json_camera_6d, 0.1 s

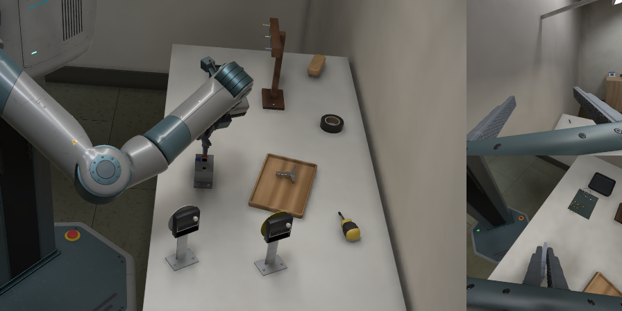R -73 -54 1848, -27 38 88, 91 -19 36, 11. L 161 -535 1651, 49 63 -61, -86 22 -46, 128. Camera 1204, 9 -78 -62
{"right": {"position": [-0.073, -0.054, 1.848], "rotation": [-0.304, -0.906, 0.294, 0.913, -0.188, 0.363], "gripper": 0.011}, "left": {"position": [0.161, -0.535, 1.651], "rotation": [0.150, -0.747, -0.648, -0.861, 0.224, -0.457], "gripper": 0.128}}

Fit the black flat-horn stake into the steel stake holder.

{"right": {"position": [-0.078, -0.053, 1.845], "rotation": [-0.471, -0.858, 0.206, 0.799, -0.316, 0.511], "gripper": 0.000}, "left": {"position": [0.161, -0.535, 1.651], "rotation": [0.148, -0.747, -0.648, -0.861, 0.225, -0.455], "gripper": 0.128}}
